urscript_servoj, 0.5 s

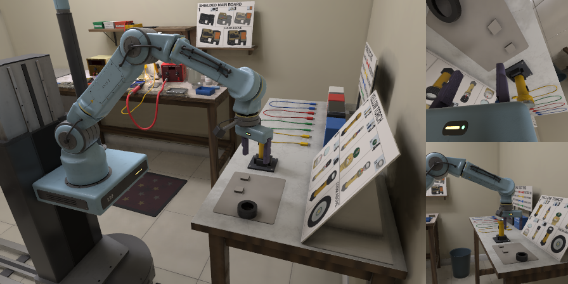R joints -9 40 -12 75 -14 78 -87, 658 28 126, 1 -1 -100, -89 46 -1, 65. Torso joints 412. Base. Camera 849 -721 533, -33 84 -44, 94 35 -4
servoj([-0.1640, 0.6897, -0.2020, 1.3076, -0.2494, 1.3550, -1.5221])
rq_move(24)
set_torso([0.412])
set_base([0.000, 0.000, 0.0000])

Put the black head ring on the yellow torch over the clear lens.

servoj([0.0696, 0.7388, -0.0993, 1.3289, -0.2771, 1.2701, -2.0983])
